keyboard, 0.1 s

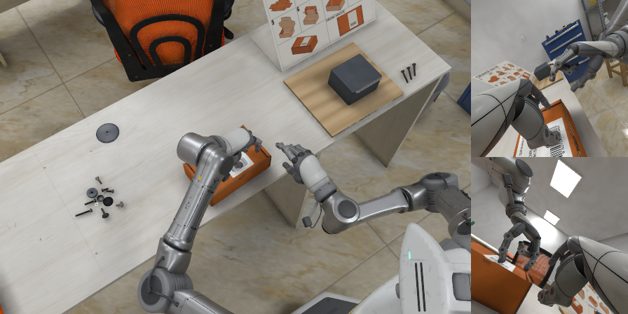R 123 1198 640, -52 51 69, -27 -86 43, 36, tips 13 15 134, 17 87 135, 7 47 80, -10 43 71. L 26 1213 646, 22 97 7, -71 21 -67, 31, tips 13 -18 134, 17 -84 135, 7 -47 80, -11 -44 71. Base. Camera 1302, -1 88 47, 100 1 0

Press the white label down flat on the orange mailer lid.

L> r6
